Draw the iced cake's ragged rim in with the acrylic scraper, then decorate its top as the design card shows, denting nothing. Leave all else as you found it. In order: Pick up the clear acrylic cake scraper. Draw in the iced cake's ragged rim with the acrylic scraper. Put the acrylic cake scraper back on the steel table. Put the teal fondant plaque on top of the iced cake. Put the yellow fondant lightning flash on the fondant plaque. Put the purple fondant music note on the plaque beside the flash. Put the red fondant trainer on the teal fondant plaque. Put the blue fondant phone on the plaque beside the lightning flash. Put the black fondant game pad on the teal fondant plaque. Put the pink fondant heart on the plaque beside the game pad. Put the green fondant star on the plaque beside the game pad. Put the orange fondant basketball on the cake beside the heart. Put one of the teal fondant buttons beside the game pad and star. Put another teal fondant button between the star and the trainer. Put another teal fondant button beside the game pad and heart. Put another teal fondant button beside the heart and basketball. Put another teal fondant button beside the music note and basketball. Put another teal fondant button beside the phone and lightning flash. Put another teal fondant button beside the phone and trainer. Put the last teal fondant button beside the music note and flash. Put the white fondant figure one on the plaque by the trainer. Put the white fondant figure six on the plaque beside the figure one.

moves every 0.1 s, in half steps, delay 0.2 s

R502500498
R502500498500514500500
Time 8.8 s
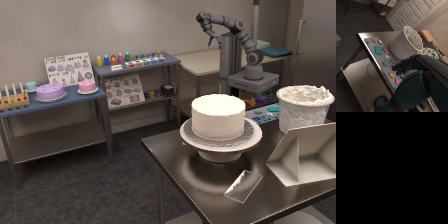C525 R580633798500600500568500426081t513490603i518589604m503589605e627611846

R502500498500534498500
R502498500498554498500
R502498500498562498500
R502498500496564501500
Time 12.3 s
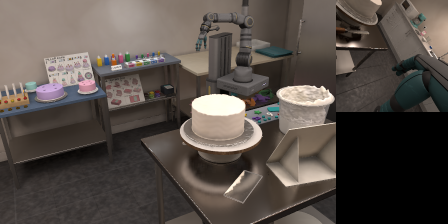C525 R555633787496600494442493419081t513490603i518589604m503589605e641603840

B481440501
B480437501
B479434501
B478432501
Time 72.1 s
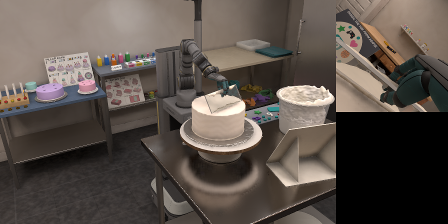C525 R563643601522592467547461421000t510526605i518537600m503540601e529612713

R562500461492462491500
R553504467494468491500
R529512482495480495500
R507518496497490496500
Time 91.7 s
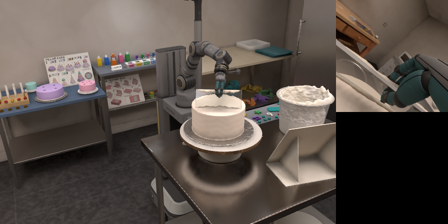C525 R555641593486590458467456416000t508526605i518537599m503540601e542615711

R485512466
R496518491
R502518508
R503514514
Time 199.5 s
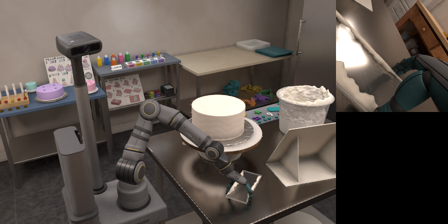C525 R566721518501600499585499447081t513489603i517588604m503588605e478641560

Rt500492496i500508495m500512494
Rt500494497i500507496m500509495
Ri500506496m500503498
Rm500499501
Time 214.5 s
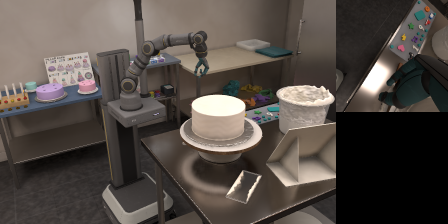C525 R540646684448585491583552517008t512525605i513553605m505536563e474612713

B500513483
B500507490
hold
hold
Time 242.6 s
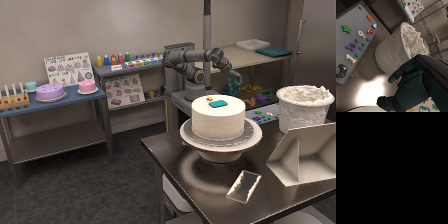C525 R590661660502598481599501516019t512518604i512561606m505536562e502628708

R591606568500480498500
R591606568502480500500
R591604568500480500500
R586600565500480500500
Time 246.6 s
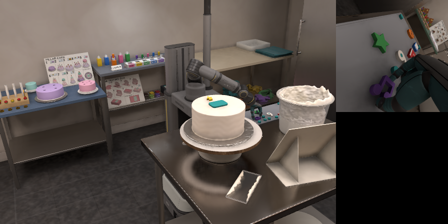C525 R631720691509598483589500546022t512515604i512563605m505537557e536635686

R500470500m500500498
R500460500
R500448500
R498448498m500501499
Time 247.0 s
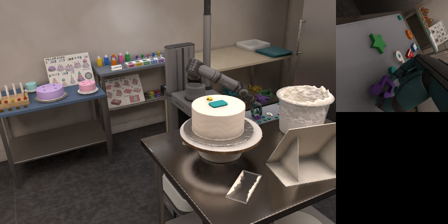C525 R631717691509598483589500546022t513516604i512563605m505537555e536634687

R498460500
hold
hold
hold
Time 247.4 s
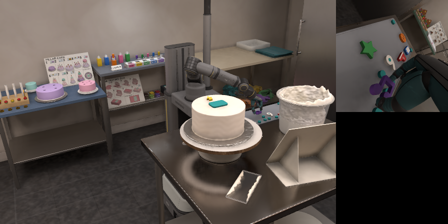C525 R631709691509598483589500546022t513516604i512563605m505537553e533632688

R489484486500506500500e484500503
R479466474500514500500
R463442454500526500500
R450426445500536500500
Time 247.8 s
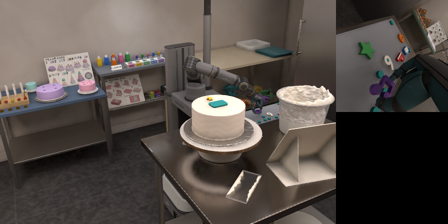C525 R630707690509598483589500545023t513516604i512563605m505538553e532632689

R440412432500544500500
R434402425500550500500
R432398422500552502500
R431396420500554502500
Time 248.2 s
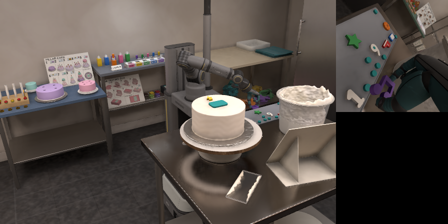C525 R621694680505598481597500524022t513516604i512563605m505538553e523625696

R432396422500554502500
R431396420500554500500
R431396420500554500500e490472553
R431396420500554500500
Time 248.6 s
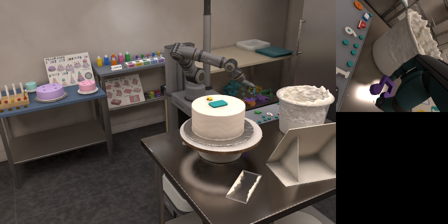C525 R609675666498598481600500491022t513516604i512563605m505538553e515617708

R431396420500554500500
R429400418500554500500
R418412416500554502500
R404428417500554502500
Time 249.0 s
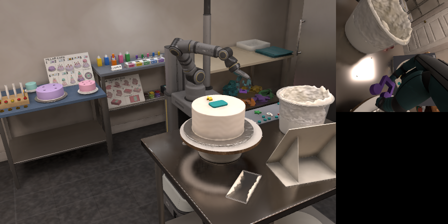C525 R596657652493598483591500459022t513516604i512563605m505538553e514612717

R390454418498554502500e507490517
R381474422498554500500
R375492423498554500500
R371498425500554500500
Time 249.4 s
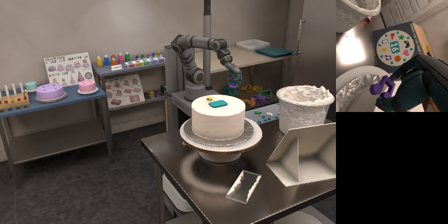C525 R579645638487598487573500432022t513516604i512563605m505538553e517609722

R372502427500552502500
R374504429498550502500
R383512433498544502500
R397520441498536500500
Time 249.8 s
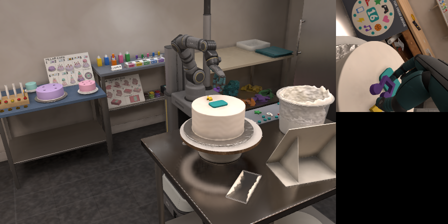C525 R556645625484598492547501412022t513516604i512563605m505538553e518609722

R422534454500522500500
R447544468
R472546483
R491538494
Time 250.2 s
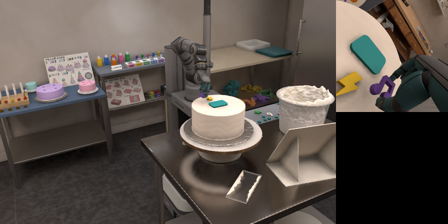C525 R538649616482598495529500404022t513516604i512563605m505538553e517611718

R498524498
hold
hold
hold
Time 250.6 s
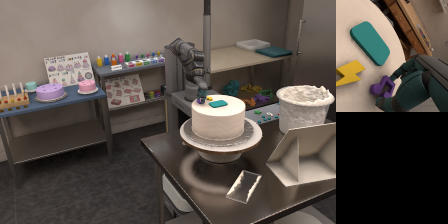C525 R536655614482598495528500404022t513516604i512563605m505538553e515612717

hold
Rt500511498m500500499
R502500500500502500500t500506499i501494499
Rt501500500i500499500m500500501
Rt500499500i500501500m500500501
Rt500498500i500502500
Rt500498500i500502500
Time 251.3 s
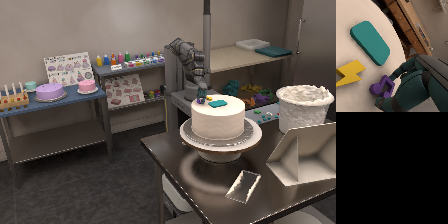C525 R536655614482598495528500404024t513515604i512564605m505538553e515612717

Rt500497500i500503500
Rm500500501
Rm500499504
Rm500500505
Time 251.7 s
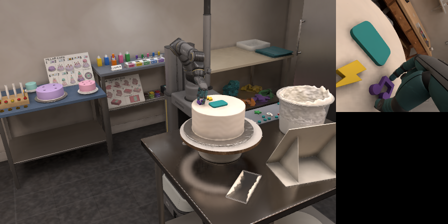C525 R536655614482598495528500404028t513512604i512567605m505538554e515612717

Rt500499500m500500505
R500490500m500500505
R500472502
R511456516500498500500
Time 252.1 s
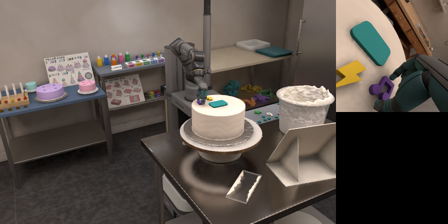C525 R536655614482598495528500404029t513511604i512568605m505537559e515612717

R530448541m500500501
R551452572500496500500
R571468600500494500500e528458588
R582486616500492500500e519466598
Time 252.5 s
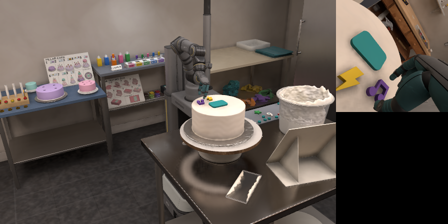C525 R539648618482598494528500404030t513511604i512568605m505537562e516611719

R587498623502492502500e497482590
R591502623502490502500e480498573
R594508618502490500500e472506554
R603520608502490500500e483506538
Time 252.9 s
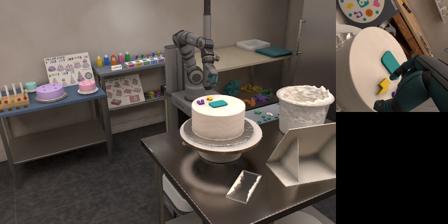C525 R553645638482598493533499406030t513510604i512568605m505537562e520604735

R612536594502492500500e502498520
R619552578502492500500e521492504
R623564566502490500500
R623570557502490498500
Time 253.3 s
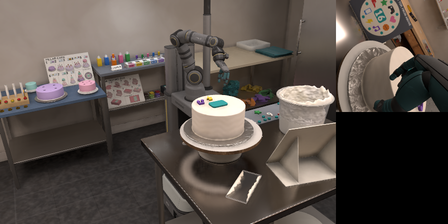C525 R572649657482598492538500408030t513510604i512568605m505537562e517605743

R623574553502490498500
R623574553502490498500
R621574554502490500500
R623572553500490500500
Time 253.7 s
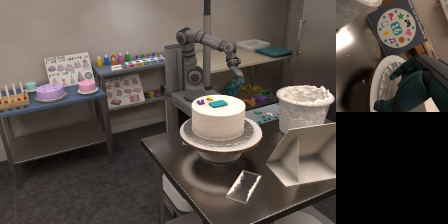C525 R594661667482598491543500410030t513510604i512568605m505537562e526602742

R623572553500492498500
R623572553500490498500
R623572553500490498500
R623570553500490498500
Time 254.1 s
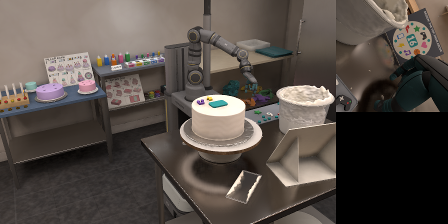C525 R616674677482598491548500412030t513510604i512568605m505537562e543600740

R623570553500490498500e614532512
R623570553502490498500
R623570553500490498500
R620570552500490498500
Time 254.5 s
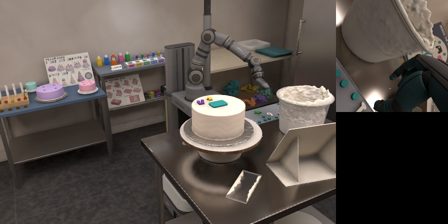C525 R637687687483598490553500415030t513510604i512568605m505537562e563604740

R617568548500490498500
R607562544500492498500
R595552538500492498500
R578542532500494498500
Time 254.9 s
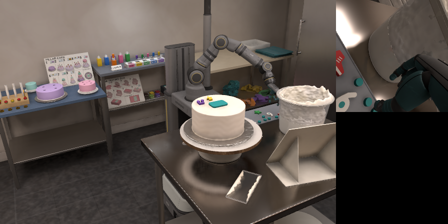C525 R659700696483598489558501418030t513510604i512568605m505537562e582614743

R562532525500494498500
R542522516
hold
R506502501
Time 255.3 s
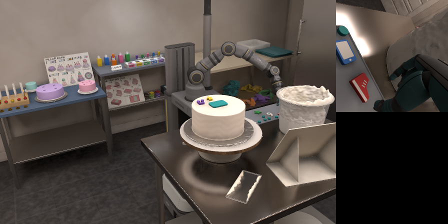C525 R672708702484598488560501420030t513510604i512568605m505537562e593625744

hold
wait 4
R497496496
hold
hold
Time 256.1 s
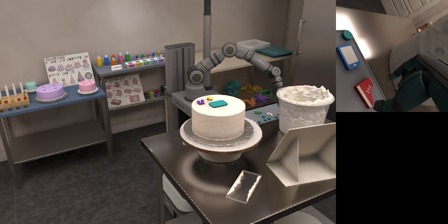C525 R674709702484598488561500421030t513510604i512568605m505537562e595627744

R500500498
hold
R500502500t500503500i501497500
R503518504t500505500i501496500
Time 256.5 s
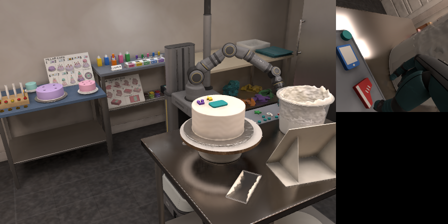C525 R674708702484598488561500421030t513510604i512568605m505537562e595627744

R508536509t500514498i501487498m500500498
R508550509t500503500i500497500m500500501
R505550507t500498500i500502500m500500501
R500540502
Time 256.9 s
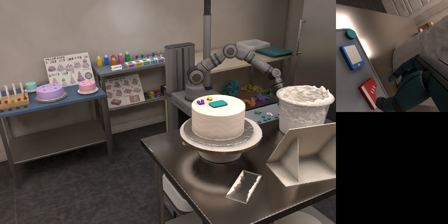C525 R675712703484598488561500421018t513519604i513560604m505537561e596629744

R500528500
hold
R498506500
hold
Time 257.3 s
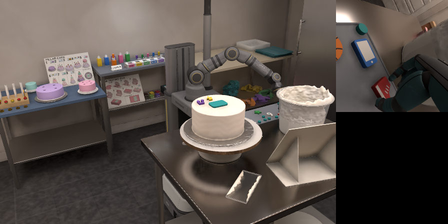C525 R676719704484598488561500421024t513514604i513564605m505537563e599633745

R496500501
R498500498
hold
hold
hold
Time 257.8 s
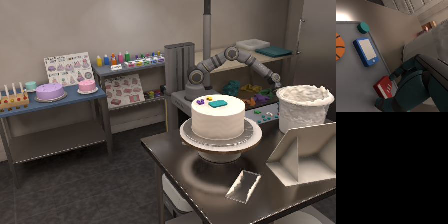C525 R676720704484598488561500421024t513514604i513565605m505537563e599633745

Rt500502500i500498500
Rt500505500i500496500
hold
Rt500504500i500496500
Rt500503500i500496500
Rt500501500i500499500
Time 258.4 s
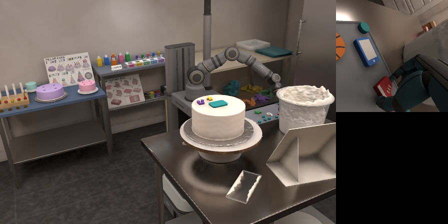C525 R676720704484598488561500421019t513518604i513562605m505537563e599633745

Rt500505499i500495499m500500498
Rt501509498i501491498m500500497
hold
R498492500t501510498i501490498m500500497
R498482500
